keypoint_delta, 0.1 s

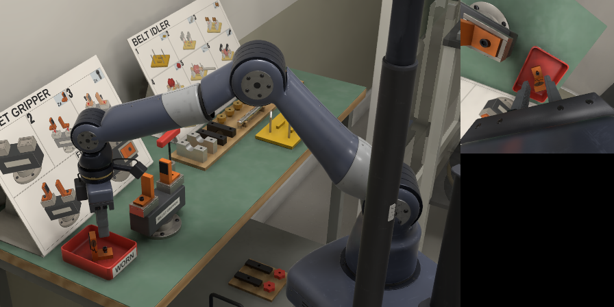R -255 950 1241, 1 100 0, 25 -1 -97, 32. Base. Camera 1934, 0 53 85, 100 -1 0

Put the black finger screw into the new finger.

R501514500498499501498499501
